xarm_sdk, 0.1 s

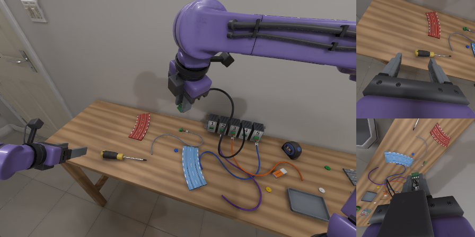R 462 -128 1160, 33 1 -94, 89 34 32, 19. L 560 251 963, 62 -34 -71, -48 -88 0, 70. Base. Camera 131 -22 1417, 72 -20 -67, -27 -96 0
right.set_servo_cartesian([462.0, -128.5, 1160.0, 161.4, 6.2, 108.7])
right.set_gripper_position(171)
left.set_servo_cartesian([560.4, 251.1, 962.5, -180.0, -45.2, -28.6])
left.set_gripper_position(636)
base.move(0.0, 0.0, 0.0)

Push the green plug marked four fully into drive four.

right.set_servo_cartesian([451.9, -123.7, 1152.9, 161.4, 6.2, 96.7])
right.set_gripper_position(0)
left.set_servo_cartesian([560.2, 250.9, 962.6, -180.0, -45.2, -28.6])
base.move(0.1, 0.0, 0.0)
